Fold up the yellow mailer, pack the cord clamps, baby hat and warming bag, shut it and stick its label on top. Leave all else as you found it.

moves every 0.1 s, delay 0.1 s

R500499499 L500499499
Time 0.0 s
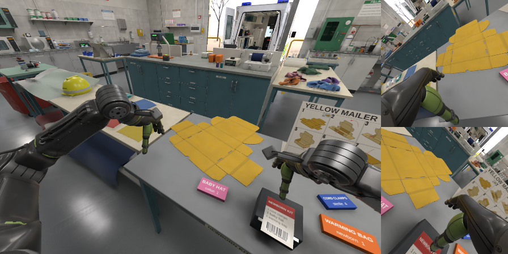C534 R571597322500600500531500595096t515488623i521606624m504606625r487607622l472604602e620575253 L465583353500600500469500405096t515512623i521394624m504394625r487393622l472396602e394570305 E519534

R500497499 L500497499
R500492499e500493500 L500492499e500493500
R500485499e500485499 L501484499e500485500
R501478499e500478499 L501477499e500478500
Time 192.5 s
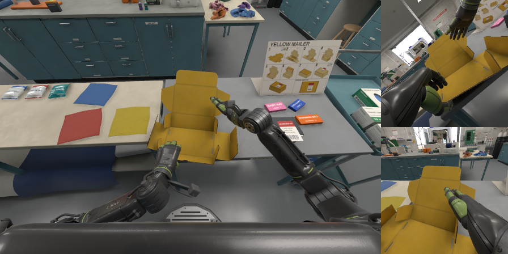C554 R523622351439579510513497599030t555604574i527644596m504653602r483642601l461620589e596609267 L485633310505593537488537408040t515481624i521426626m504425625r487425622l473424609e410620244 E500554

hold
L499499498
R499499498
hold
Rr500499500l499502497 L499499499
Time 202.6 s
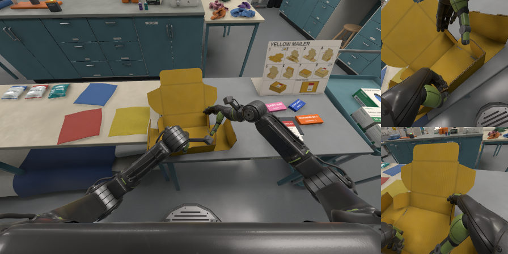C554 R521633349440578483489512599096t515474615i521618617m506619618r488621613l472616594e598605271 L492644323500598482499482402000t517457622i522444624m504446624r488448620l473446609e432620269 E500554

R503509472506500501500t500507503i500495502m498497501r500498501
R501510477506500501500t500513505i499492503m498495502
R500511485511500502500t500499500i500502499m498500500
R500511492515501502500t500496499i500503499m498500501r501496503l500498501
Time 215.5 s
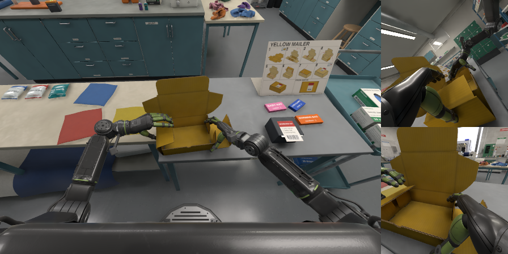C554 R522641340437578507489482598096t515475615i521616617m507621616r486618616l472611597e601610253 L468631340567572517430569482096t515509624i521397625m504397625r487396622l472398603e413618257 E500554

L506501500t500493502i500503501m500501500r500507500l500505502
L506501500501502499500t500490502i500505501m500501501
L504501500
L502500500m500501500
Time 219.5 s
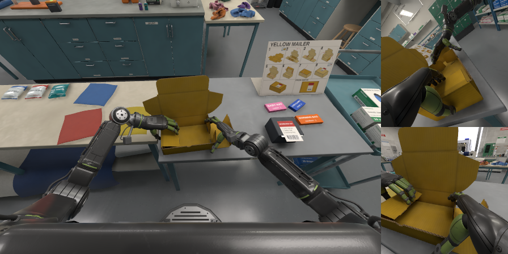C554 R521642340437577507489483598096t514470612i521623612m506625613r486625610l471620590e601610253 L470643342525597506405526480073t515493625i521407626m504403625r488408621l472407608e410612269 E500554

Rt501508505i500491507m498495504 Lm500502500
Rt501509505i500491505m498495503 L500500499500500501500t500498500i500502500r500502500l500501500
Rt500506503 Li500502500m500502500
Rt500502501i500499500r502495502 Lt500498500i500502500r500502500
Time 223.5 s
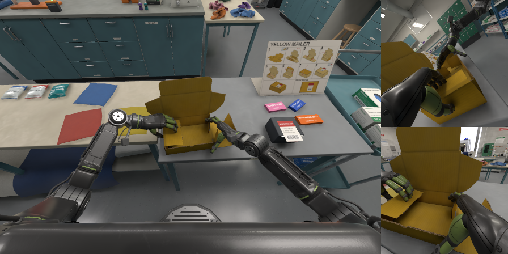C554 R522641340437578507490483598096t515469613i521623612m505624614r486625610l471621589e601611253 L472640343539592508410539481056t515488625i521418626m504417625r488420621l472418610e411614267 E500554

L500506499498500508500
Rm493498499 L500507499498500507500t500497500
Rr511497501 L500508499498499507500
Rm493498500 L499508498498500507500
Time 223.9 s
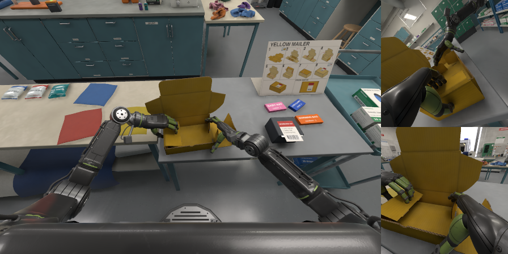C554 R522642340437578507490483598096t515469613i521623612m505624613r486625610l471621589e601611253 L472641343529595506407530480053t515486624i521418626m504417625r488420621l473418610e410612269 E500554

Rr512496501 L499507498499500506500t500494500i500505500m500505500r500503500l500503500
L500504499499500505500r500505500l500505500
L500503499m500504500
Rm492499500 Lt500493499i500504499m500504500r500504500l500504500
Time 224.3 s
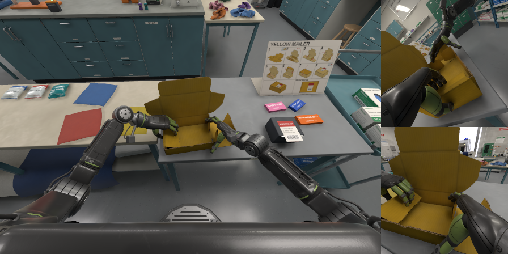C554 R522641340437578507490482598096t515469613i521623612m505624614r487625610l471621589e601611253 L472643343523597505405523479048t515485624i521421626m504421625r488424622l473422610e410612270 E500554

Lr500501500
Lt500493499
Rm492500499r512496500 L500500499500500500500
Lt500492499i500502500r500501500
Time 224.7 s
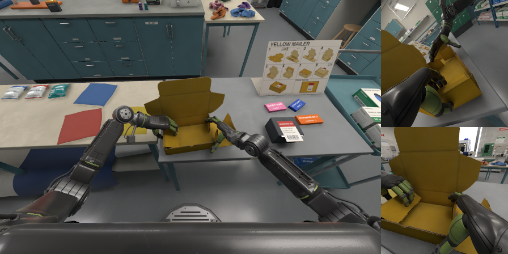C554 R522641340437578507490482598096t515469613i521623612m504624614r487625609l471621589e601611253 L472644343522597505405523479046t515483624i521423625m504422625r488424622l473425610e410612270 E500554

Rr512496501 Lt500490499i500504500m500504499l500502500
L500501498500500499500t500489499
L499502497500499498500t501488499i500505500r500502500
Rr512495502 L499502497t501487498i500505499m500504499
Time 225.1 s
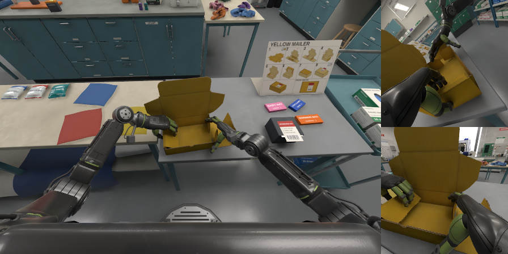C554 R522641340437578507490482598096t515469613i521623612m504624614r487625609l471621589e601611253 L471644342523597505405523479042t515481624i521424625m504424625r488425622l473426610e410612270 E500554

L499502497501500498500t501486497i500507499m500505499l499501500
L500503497501500497500t502486497i500507499m500506499r500503499l499502500
L500503497t502486497i499508499
L500502497500499498500t502486498i499508499m500506500l500502500
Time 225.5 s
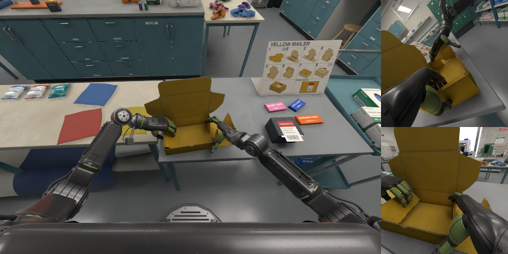C554 R522641340437578508490482598096t515469613i521623612m504624614r487626609l471621589e601611253 L470645342525597506406526479034t515476623i521428625m504427624r488427621l472428610e410612268 E500554

Rr513494502 L500502497500499498500t502485498i500508499
L500503497500500498500t502485497i500508499m500506499r500501500l500502500
L499503497t502484496i500509498m500507498l500503500
Rm492500499 L499503498t502484496i500511498m500508498r500501500l500503500
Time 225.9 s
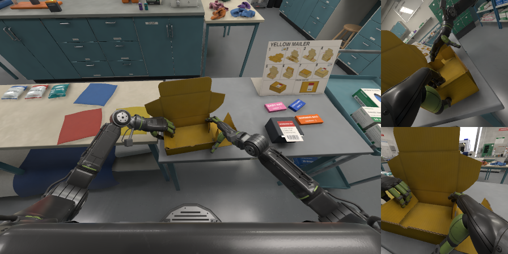C554 R522641340437578508490482598096t515469613i521623612m504624614r487626609l471621589e601611253 L470645341526596506406527478025t515471622i521431625m504430625r488429621l472430610e409613267 E500554

Rr513494503 L499502498t502484496i500511497m500508498r500502500l500503500
Rm491500499r513493503 L499502498t502484496i499511497m500507498
R499497498t500498497i500503498m491503497r513496501l500502498 L498502498t502484495i499511497m500507498l500503500
R499493498r513496500 L498502498t502483495i499512497m500508498r500502500
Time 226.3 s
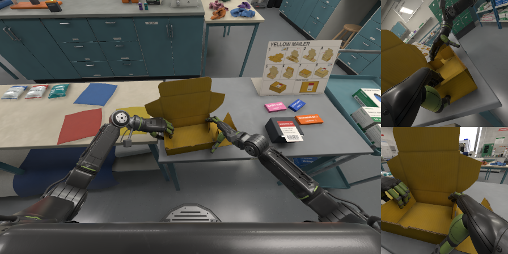C554 R522641340437578508490482598096t515468612i521624612m504625613r487626609l471621588e601611253 L469646341526596506406527478016t515466622i521435624m504434624r488430621l472433610e409613266 E500554

R499489498t500496495i500504496m491506494r513499498l499503496 L499503498t502483495i500512497l500503499
R499487498m491505494r513498498 L500504498t503482494i500512496m500508497r500502500l501503499
R499483497t500497497i500503497m491506493r513499497l499503497 L500505498t503481493i500513496m501509497r500502500
R500476495 L501507498t503480493i499513496r500502500
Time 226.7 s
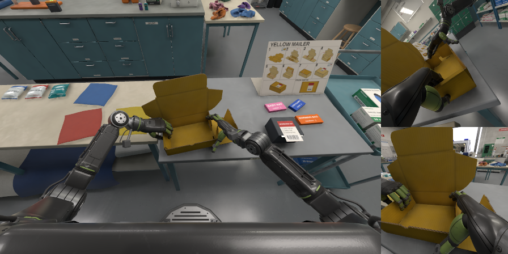C554 R522636340437578507490483598096t515464607i521628608m504629609r488631604l470623586e602610253 L468646341527596507406528478012t516464622i521438624m504437624r488433621l473436609e409613266 E500554

R498470492501498498500m491504495 L501508499t503479492i499513496r500502500l500501500
R493472487503497493500 Lt503478491i499513496m500509497r500502500
R488477485505497488500m498501500r503499501 Lt503478491i500515495r500502500l500502500
R483482484507497485500m501499502r499500501 Li500517493m500512495r500503499l500504499
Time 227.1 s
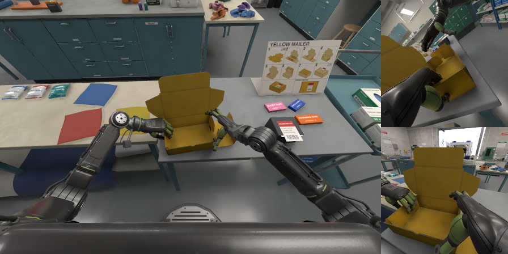C553 R519625335445583509485480597096t515464606i521629607m502632605r492630604l469625583e601609256 L468646342527596507406528479009t516461621i521437625m504436625r488434621l472433609e409613267 E500554

R480486484507496484500r498500501
R480487484507496483500m501498502r497500500 Lt503478490i499519493m500513495r500504499l500505499
R481487484508496483500r497501500 Lt503476489
R481488484508496483500
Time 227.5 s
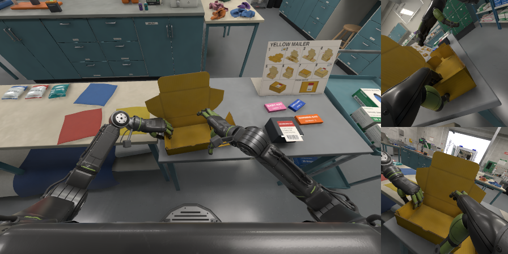C553 R512620329466592516475474593096t515464606i521629607m504630608r489631604l469625583e594612262 L469646342527596507406528479009t516462621i522438625m504437625r488435621l472434609e409613267 E500554

R481488484507496483500 Lt504475488i498520492m501513494
R481488484507496483500
R484490486506497485500 Lt504473487i498521491m501514494r500504499
R491494492503498492500
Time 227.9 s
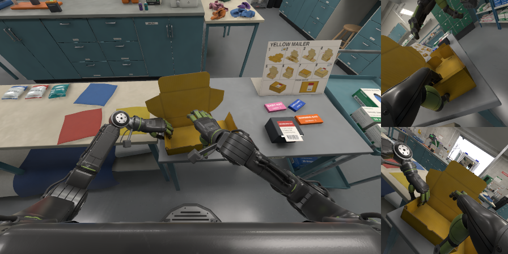C553 R506615323487596525463472589096t515464606i521629607m504630608r488631605l469625583e583614271 L469646342527596507406528479009t516461621i521438625m504437625r488435621l472434609e409613267 E500554

R497497497501499498500
hold
R500500500500500500500
hold
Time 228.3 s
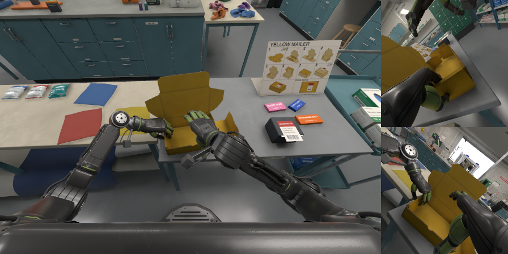C553 R505614322489596526462472588096t515464606i521629607m504630608r488631605l469625583e582614272 L469646341527596507406528479009t515461621i520438625m505437625r487435621l472434609e409613267 E500554

R500500500
hold
Lr501505498
R500500501
R501500501 Lt504474488
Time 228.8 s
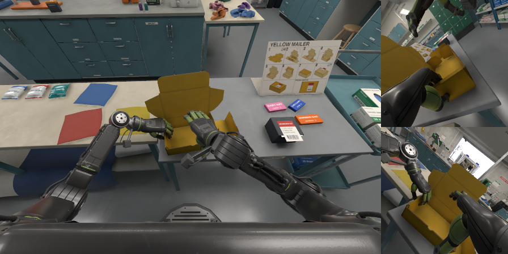C553 R505615322489596526462472588096t515464606i521629607m504630608r488631605l469625583e582614272 L469646341527596507406528479009t515461621i520438625m505437625r488436621l472435609e409613267 E500554

hold
hold
hold
Rt510507505i500502499m500501500
Rt543534511i502506497m500507500r499502499
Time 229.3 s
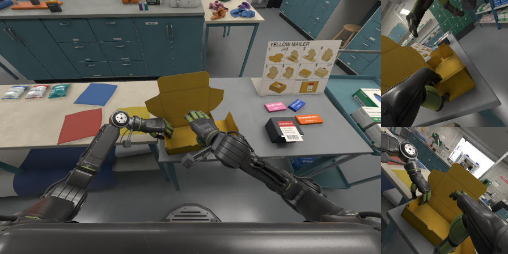C553 R505615323489596525462472588096t516464606i521629607m504630608r488631605l469625583e583614272 L469646341527596506406528479009t515462621i520438625m505437625r488436621l472435609e409613267 E500554

Rt563567501i504510494m500513500r497506498l498500501
Rt553594478i505510492m500517496r496508497l494499501
Rt511599461i503506495m500512496r496510494l492499501
Rt478575464i501504496l493500499
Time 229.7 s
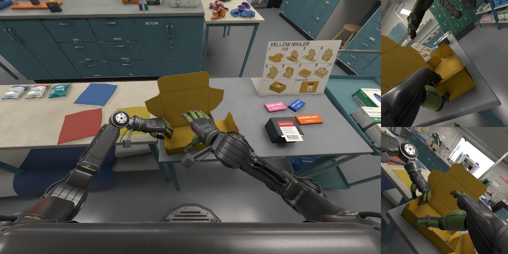C553 R505615323489596525462472588083t587546600i526641599m504648605r484639601l465623586e583614272 L469646341527596506406528479009t515462621i520438625m505437625r488436621l472435609e409613267 E500554

Rt474539481m500501500r499501499l496500499 Lt503475489
Rt484511498i498495506m500498503r500499502
Rt493491509i492467525m499466520r500486511l500496503
Rt489475515i490435531m500416512r503435519l504467517
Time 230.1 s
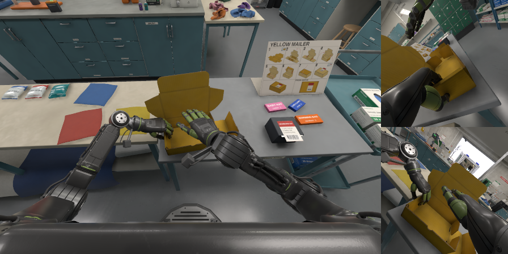C553 R505615323489596525462472588028t561600576i525640602m504648607r483642600l461621588e583614272 L469646341527596506406528479009t515462622i520438624m505437625r488436621l472435609e409613267 E500554

Rt479463510i494420518m502405476r506404488l512430503
Rt468457498i499440503m503436454r506422454l515426472
Rt475468492i501470496m502477464r504466452l509457457
Rt484481496i500491498l506489472
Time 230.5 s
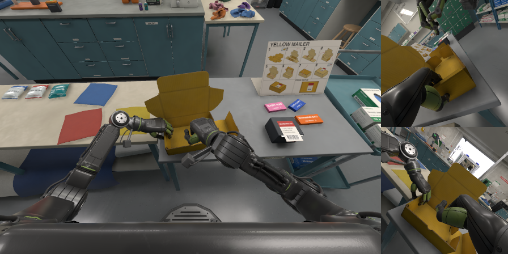C553 R505615323489596525462472588000t533557586i517552626m506546585r489542580l473541581e583614272 L469646341527596506406528479009t515462622i520438624m505437625r488436620l472435609e409613267 E500554

Rt492492497m500498493r500500493l503499491
R498500500m500500495r500500497l501500495
R483507502501498500500t498499497i500498500
R463515503502495501500i500500501
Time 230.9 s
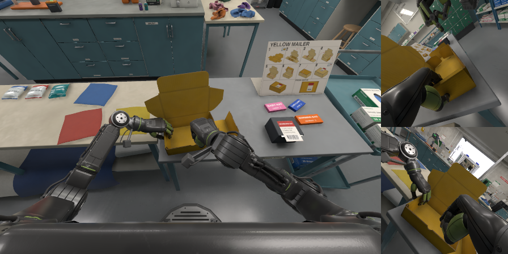C553 R504615323489596526462472588000t522545582i517548624m506544575r490541566l478538561e581615272 L469646342527596506406528479009t515462622i520438624m505437625r488436620l472435609e409613267 E500554

R451520504503493501500e472507505
R449521505503493502500e471505505
R452522505503493502500e473505503
R459523503503494502500e476505500
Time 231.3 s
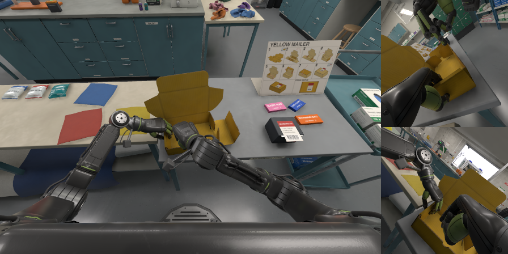C553 R484624325485595528454468583000t521544580i517548624m506544574r490541566l478538560e568618274 L469646341527596506406528479009t515462622i520438624m505437625r488436620l472435609e409613267 E500554

R474521502502496501500
R490518501
R499514500 Lt503475489m500514493l500504499
R501511499500500501500
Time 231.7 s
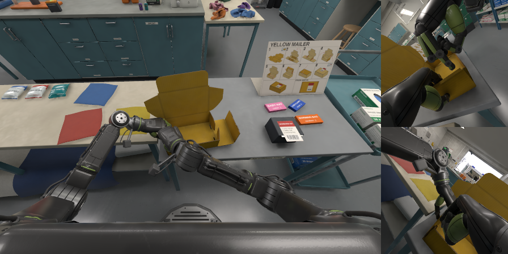C553 R475633326483594529450466580000t521544580i517548624m506544574r490541566l478538560e565619272 L469646341527596507406528479009t515462622i520438624m505437624r488436620l472435609e409613267 E500554

R501506500
R501505500i499504502
L499507499
Ri499503501
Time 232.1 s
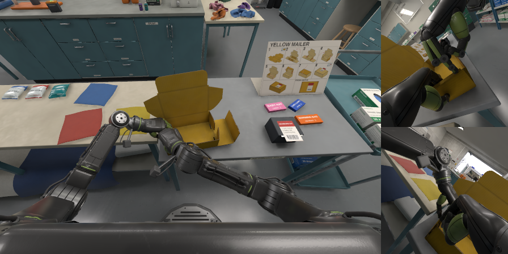C553 R474634326481594530451465580000t521544580i517549625m506544574r490541566l478538560e565619272 L469646342527596507406528479009t515462622i519439624m504438624r488436620l472436609e409613267 E500554

Ri500501500
R502506501
R502508501
R502509501i499503501
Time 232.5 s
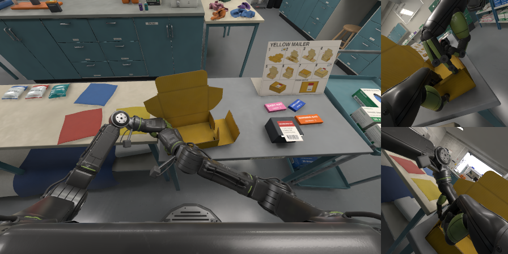C553 R474634326481593530451465579000t521544580i517549625m506544574r490541566l478538560e565620271 L469646342527596507406528479009t515462622i519439624m504438624r488436620l472436609e409613267 E500554

R502511501i500497499
R503512501i500502501
Ri501496499
Ri500501500
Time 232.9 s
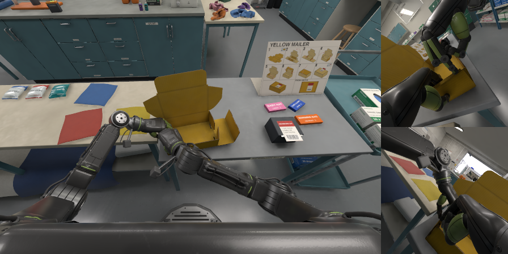C553 R474634326480593530451464579000t521544580i517549625m506544574r490541566l478538560e565620271 L468646342527596507406528479009t515462622i519439624m504438624r488436620l472436609e409613268 E500554

Ri500498499
hold
Ri501495498
Ri500499499
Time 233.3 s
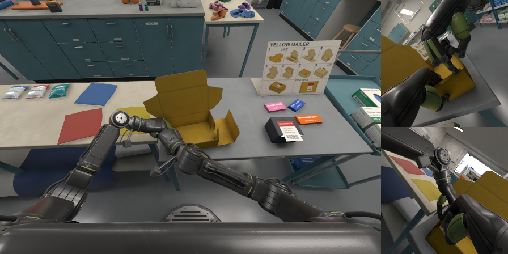C553 R474634326480593531451464579000t521544580i517549625m506544574r490541566l478538560e565620271 L469646342527596507406528479009t515462622i519439624m504438624r488436620l472436609e409613267 E500554

Ri501493497
Ri500497499
R503514501i502490497
R503516500i501495498 Li501519492r500505498
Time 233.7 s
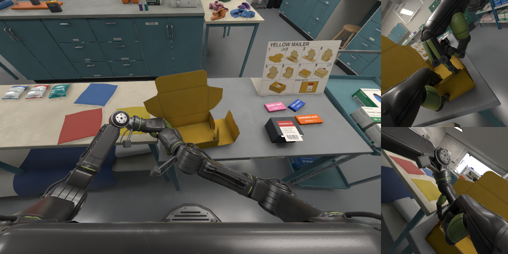C553 R474634326480593531451463579000t521544580i517548624m506544574r490541566l478538560e565620271 L469646342527596507406528479009t515462622i519439624m504438624r488436620l472436609e409613267 E500554

R503514500i501491496
R503510500i501490495
R503507500i502491496 Li499518493l500504500
R503503499i502491496
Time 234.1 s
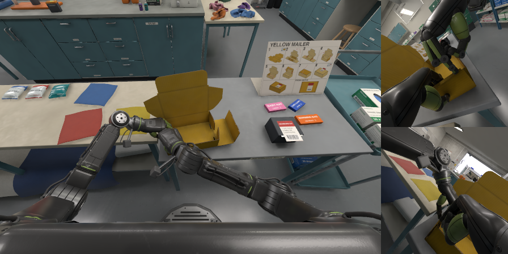C553 R474634326481593530451464579000t521544580i517547624m506544574r490541566l478538560e565620271 L469646342527596507406528479009t515462622i522439624m504438624r488437620l472436609e409613267 E500554

Ri502491496
R502502499i501491496 Ll500505499
Ri501491496
Ri501491496
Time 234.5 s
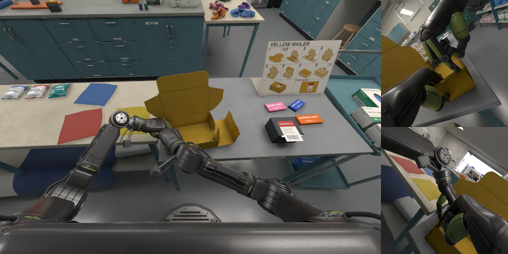C553 R474634326482594530451465580000t521544580i518543622m506544574r490541566l478538560e565619271 L469646342527596507406528479009t516462622i522439624m504438624r488437620l472436609e409613267 E500554

R502503499i501492496
Ri500492496
Ri500493496
Ri500495497 Ll501505499
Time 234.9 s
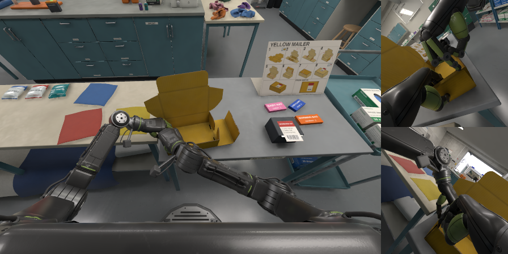C553 R474634326481594530451465580000t521544580i519539621m506544574r490541566l478538560e565619271 L469646342527596507406528479009t516462622i522439625m504438624r488437620l472436609e409613267 E500554

Ri501495497 Lt503476490i498516494m501512495
R502505499i500497499 Lt501483494i499512496m500510496r500504498
R502507499i500498499 Lt501489496i499509497m500508496r500502499l501504499
R502510499i501497499 Lt500492498i500507498m500508497r500501499
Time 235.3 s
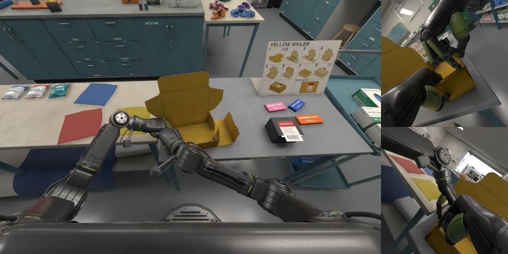C553 R474634326481594530451465579000t521543580i519539621m506544574r490541566l478538560e565620271 L469646342527596507406528479009t516463622i522438625m503438624r488437620l472436609e409613267 E500554

R502512500i500500499 Lt500494499i500505499m501507497
R503514499i500498498 Lt500495499m501506497r500500501l500503499
R503516500i500498498 Lt501496499i500504499m500506498r500499501l500502500
R502516502i498500499 Lm500505499
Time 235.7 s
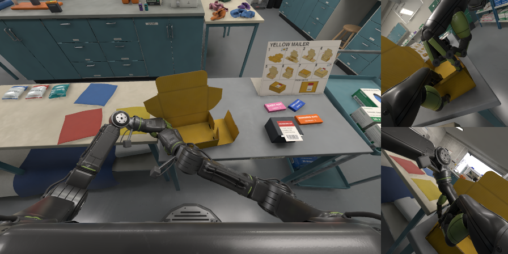C553 R474635326480593530451464579000t521542581i521540622m506544574r490541566l478538560e565620271 L469646342527596507406528479011t515464623i522438625m504438624r488436621l472436609e409613267 E500554

Ri498497498 Lt501497499m500505498l501502500
Ri499501500 Lt500497499
Ri499501501 Li499504499
R504515500 Li499503499m500504499
R504516500 Lt500497500
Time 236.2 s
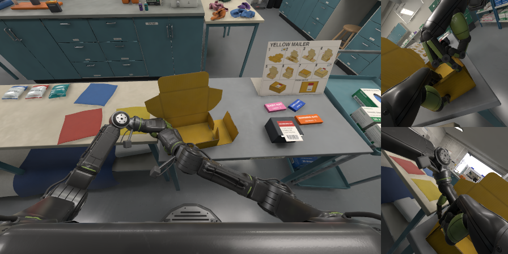C553 R474635326480593530451464579000t521544580i519539621m506544574r490541566l478538560e565620271 L469647342527596507406528479012t515465623i521438625m504438624r488435621l472436609e409613267 E500554

R504518500
R504519501
R504520501
R504521501i498502500
